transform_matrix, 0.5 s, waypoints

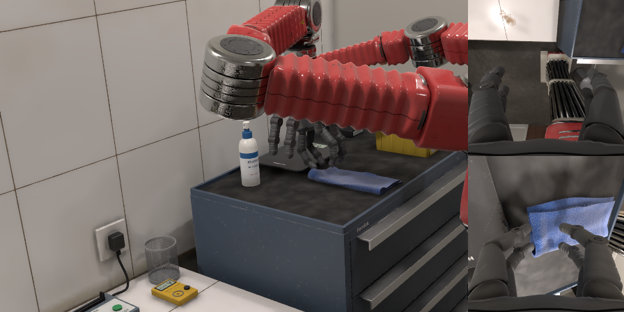R 600 -199 43, -31 -1 -95, -95 4 31, 43, tips 18 -30 147, 18 29 147, -18 29 146, -18 -30 146. L 398 164 234, 0 0 -100, 0 -100 0, 126, tips 18 74 147, 18 -74 147, -18 -74 147, -18 74 147. Camera -348 1178 629, 64 -70 -32, -75 -65 -8
right matrix: -0.033 -0.949 -0.314 0.600 -0.999 0.039 -0.011 -0.199 0.022 0.313 -0.949 0.043; gripper: 0.043; thumb: 0.018 -0.030 0.147; index: 0.018 0.029 0.147; middle: -0.018 0.029 0.146; ring: -0.018 -0.030 0.146
left matrix: 1.000 0.000 -0.002 0.398 0.000 -1.000 0.000 0.164 -0.002 0.000 -1.000 0.234; gripper: 0.126; thumb: 0.018 0.074 0.147; index: 0.018 -0.074 0.147; middle: -0.018 -0.074 0.147; ring: -0.018 0.074 0.147

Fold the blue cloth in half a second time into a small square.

right matrix: -0.035 -0.997 -0.069 0.618 -0.999 0.036 -0.002 -0.207 0.005 0.069 -0.998 0.088; gripper: 0.042; thumb: 0.018 -0.029 0.147; middle: -0.018 0.030 0.146; ring: -0.018 -0.029 0.146
left matrix: 1.000 0.000 -0.001 0.398 0.000 -1.000 0.000 0.166 -0.001 0.000 -1.000 0.234
